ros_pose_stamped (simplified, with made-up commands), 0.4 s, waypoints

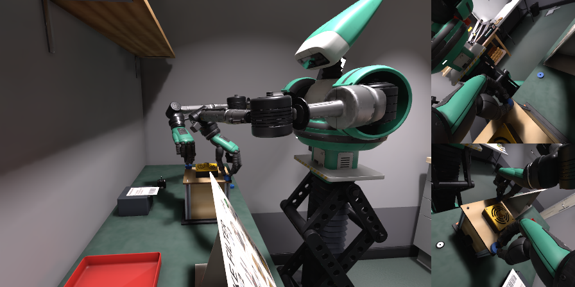R 521 -98 193, -1 -2 -100, -44 90 -1, 10, tips 13 33 124, 24 58 125, 6 60 126, -10 40 66, -22 39 60. L 377 37 185, 0 0 -100, 95 -33 0, 8, tips 15 -35 124, 24 -58 125, 7 -58 124, -10 -40 66, -21 -39 59. Base. Camera 473 798 450, -7 -98 -21, -100 7 0
right_pose: {position: {x: 0.5213, y: -0.0978, z: 0.1929}, orientation: {x: 0.224, y: -0.974, z: 0.007, w: 0.005}}
right_gripper: {position: 0.0104}
right_thumb: {thumb_x: 0.0126, thumb_y: 0.0334, thumb_z: 0.1244}
right_index: {index_x: 0.0236, index_y: 0.0579, index_z: 0.1250}
right_middle: {middle_x: 0.0061, middle_y: 0.0597, middle_z: 0.1255}
right_ring: {ring_x: -0.0098, ring_y: 0.0403, ring_z: 0.0663}
right_little: {little_x: -0.0216, little_y: 0.0390, little_z: 0.0600}
left_pose: {position: {x: 0.3770, y: 0.0368, z: 0.1846}, orientation: {x: -0.814, y: -0.581, z: -0.001, w: 0.000}}
left_gripper: {position: 0.0078}
left_thumb: {thumb_x: 0.0151, thumb_y: -0.0354, thumb_z: 0.1243}
left_index: {index_x: 0.0239, index_y: -0.0582, index_z: 0.1254}
left_middle: {middle_x: 0.0066, middle_y: -0.0580, middle_z: 0.1240}
left_ring: {ring_x: -0.0102, ring_y: -0.0405, ring_z: 0.0659}
left_little: {little_x: -0.0211, little_y: -0.0387, little_z: 0.0594}
base: {forward: 0.0000, left: 0.0000, turn_left: 0.000}

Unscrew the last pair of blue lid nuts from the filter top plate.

right_pose: {position: {x: 0.5213, y: -0.0985, z: 0.1932}, orientation: {x: -0.189, y: -0.982, z: 0.011, w: 0.005}}
right_gripper: {position: 0.0084}
right_thumb: {thumb_x: 0.0154, thumb_y: 0.0351, thumb_z: 0.1246}
right_middle: {middle_x: 0.0062, middle_y: 0.0595, middle_z: 0.1260}
right_ring: {ring_x: -0.0099, ring_y: 0.0404, ring_z: 0.0656}
right_little: {little_x: -0.0211, little_y: 0.0391, little_z: 0.0594}
left_pose: {position: {x: 0.3772, y: 0.0366, z: 0.1772}, orientation: {x: -0.507, y: -0.862, z: -0.003, w: -0.001}}
left_thumb: {thumb_x: 0.0153, thumb_y: -0.0351, thumb_z: 0.1248}
left_index: {index_x: 0.0238, index_y: -0.0580, index_z: 0.1249}
left_middle: {middle_x: 0.0066, middle_y: -0.0586, middle_z: 0.1254}
left_little: {little_x: -0.0207, little_y: -0.0386, little_z: 0.0593}
base: {forward: -0.0001, left: -0.0001, turn_left: 0.000}
